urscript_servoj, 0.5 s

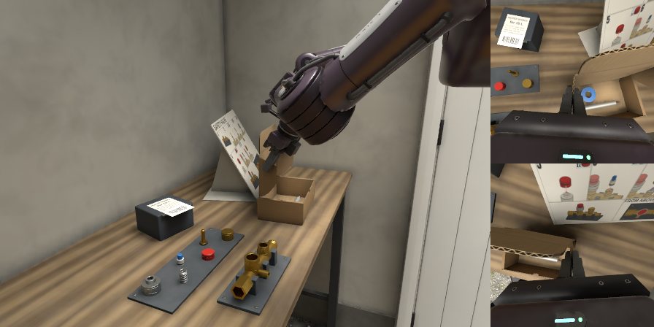R joints 68 55 -84 79 -62 -9 84, 569 -325 1009, 22 10 -97, 43 -90 0, 2. L joints 46 0 -68 73 -49 -70 110, 530 -120 1008, 51 -5 -86, -9 -100 0, 2. Torso joints 924. Base. Camera 142 680 1276, 48 -83 -28, -87 -49 -2
servoj([1.1922, 0.9545, -1.4605, 1.3704, -1.0790, -0.1564, 1.4727]) # right
rq_move(250) # right
servoj([0.8019, -0.0040, -1.1840, 1.2758, -0.8487, -1.2177, 1.9247]) # left
rq_move(250) # left
set_torso([0.924])
set_base([0.000, 0.000, 0.0000])

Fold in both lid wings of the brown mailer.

servoj([1.1814, 0.8919, -1.4392, 1.3730, -1.1126, -0.2294, 1.6553]) # right
rq_move(254) # right
servoj([0.7403, -0.0602, -1.1020, 1.2307, -0.8177, -1.3800, 2.0131]) # left
rq_move(255) # left
set_base([0.000, 0.000, -0.0002])
